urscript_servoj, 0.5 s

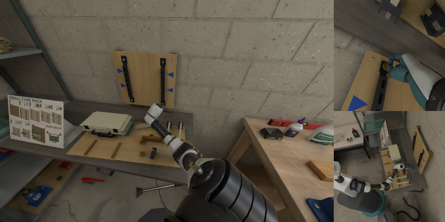R joints 27 31 72 -19 -57 -108, 551 -640 155, 45 -88 14, 29 -1 -96, 0, tips 33 79 95, 29 110 122, 5 40 64, -10 37 60, -22 37 56. Torso joints 366. Base. Head -51 36. Camera 59 -74 632, 49 -63 -60, -78 -63 2
servoj([0.4632, 0.5497, 1.2634, -0.3316, -0.9890, -1.8910])
rq_move(255)
set_thumb([0.033, 0.079, 0.095])
set_index([0.029, 0.110, 0.122])
set_middle([0.005, 0.040, 0.064])
set_ring([-0.010, 0.037, 0.060])
set_little([-0.022, 0.037, 0.056])
set_torso([0.366])
set_base([0.000, 0.000, 0.0000])
set_head([-0.8950, 0.6196])

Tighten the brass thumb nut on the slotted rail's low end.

servoj([0.5489, 0.5563, 1.1335, -0.3262, -0.9235, -1.9081])
set_thumb([0.033, 0.078, 0.095])
set_ring([-0.010, 0.037, 0.059])
set_little([-0.022, 0.037, 0.055])
set_base([0.000, 0.000, 0.0001])
set_head([-0.8937, 0.6196])
